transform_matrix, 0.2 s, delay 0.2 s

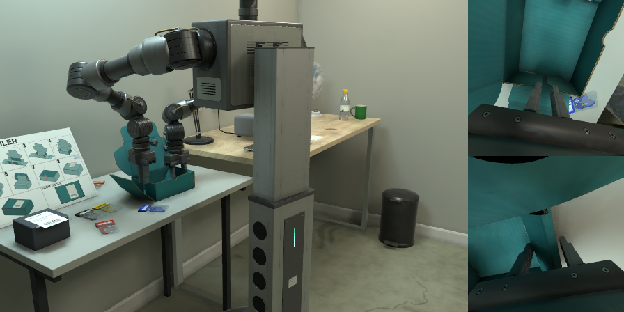R 437 29 27, -9 -1 -100, 15 -99 0, 52. L 404 221 76, -1 -1 -100, -99 -16 1, 19. Base. Camera -986 1016 568, 71 -66 -25, -68 -74 0
right matrix: 0.984 0.154 -0.086 0.437 0.154 -0.988 -0.015 0.029 -0.087 0.001 -0.996 0.027; gripper: 0.052
left matrix: 0.157 -0.987 -0.011 0.404 -0.987 -0.157 -0.009 0.221 0.008 0.012 -1.000 0.076; gripper: 0.019
base: 0.000 0.000 0.000

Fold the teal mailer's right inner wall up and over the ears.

right matrix: 0.984 0.155 -0.089 0.440 0.153 -0.988 -0.022 0.024 -0.091 0.008 -0.996 0.026; gripper: 0.012
left matrix: 0.158 -0.987 -0.004 0.405 -0.987 -0.158 -0.004 0.222 0.004 0.004 -1.000 0.069
